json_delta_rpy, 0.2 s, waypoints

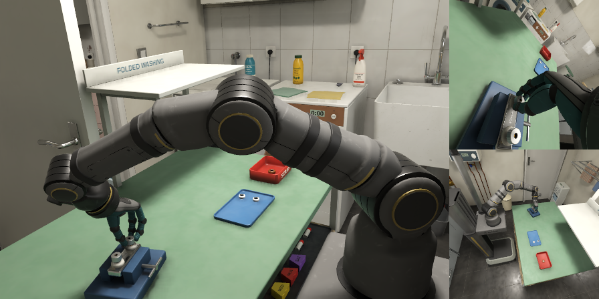R 537 101 83, 0 0 -100, -6 -100 0, 12, tips 12 25 105, 20 50 106, 5 51 105. Base. Camera 35 534 512, 48 -80 -36, -87 -49 -6

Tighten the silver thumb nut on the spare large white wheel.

{"arm": {"position": {"x": -1.2, "y": 0.6, "z": 0.9}, "rotation": {"roll": -0.1, "pitch": 0.0, "yaw": -7.6}, "grip": 0.17, "thumb": {"thumb_x": 1.0, "thumb_y": -1.6, "thumb_z": 0.0}, "index": {"index_x": 0.0, "index_y": 0.9, "index_z": 0.0}, "middle": {"middle_x": 0.0, "middle_y": 0.4, "middle_z": -0.5}}, "base": {"forward": 0.1, "left": 0.1, "turn_left": 0.0}}
